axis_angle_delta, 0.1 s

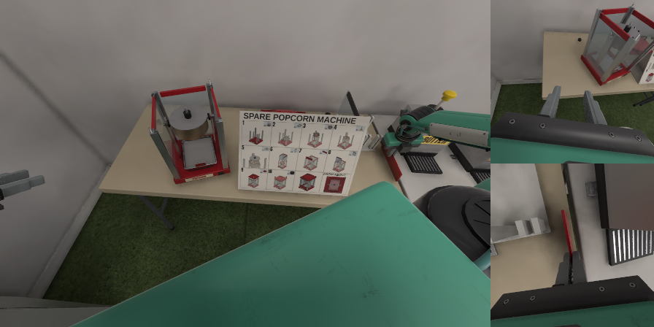R 337 -792 51, 1 -26 -96, -46 -86 23, 3. L 545 336 289, 61 -55 -58, -67 -74 -1, 40. Base. Head -24 54. Camera 120 -31 678, 54 -24 -81, -41 -91 0

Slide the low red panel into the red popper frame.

right position: 0.0 0.0 2.7; rotation: -0.37 -0.93 0.00 0.4; gripper: 0.5
left position: 0.0 0.0 0.0
base: 0.0 0.0 0.0
